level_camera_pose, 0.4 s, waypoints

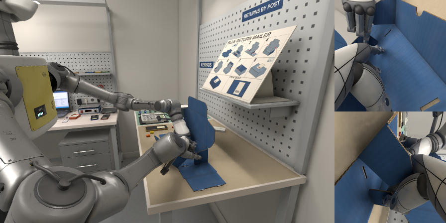R 121 382 643, 77 58 25, -26 -7 96, 0, tips 17 42 134, 18 54 135, 7 49 67, -11 47 60. L 72 427 782, 17 98 6, -29 -1 96, 104, tips 6 35 120, 27 -145 116, 6 -43 69, -11 -41 63. Base. Camera 425, -1 28 96, 100 2 0
R530595411577558525474493596000t500500500i500500500m500500500r500500500 L518607445517598506471499596104t500500500i500500500m500500500r500500500 B500500500

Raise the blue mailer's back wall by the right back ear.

R531599411576560525474493596000t503529487i506470484r500499500 L519596445514599503465502594104t501493504i497508505m500499503r500499502
